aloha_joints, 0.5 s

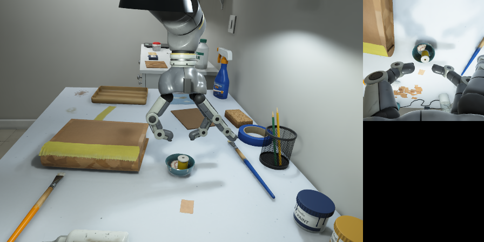R joints 25 48 -35 87 3 58 -35, 430 -507 854, -14 -15 -98, 73 -68 0, 38, tips 0 -32 158, 30 124 157, 0 30 160, -30 122 159. Torso joints 702. Camera -21 -828 1157, 74 53 -42, 61 -79 6
[0.434, 0.837, -0.619, 1.526, 0.044, 1.020, -0.603, 0.25, 0.000, -0.032, 0.158, 0.030, 0.124, 0.157, 0.000, 0.030, 0.160, -0.030, 0.122, 0.159, 0.702]

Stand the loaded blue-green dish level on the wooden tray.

[0.437, 0.839, -0.619, 1.514, 0.036, 1.035, -0.607, 0.50, 0.000, -0.056, 0.176, 0.030, 0.109, 0.169, 0.000, 0.056, 0.177, -0.030, 0.115, 0.166, 0.702]
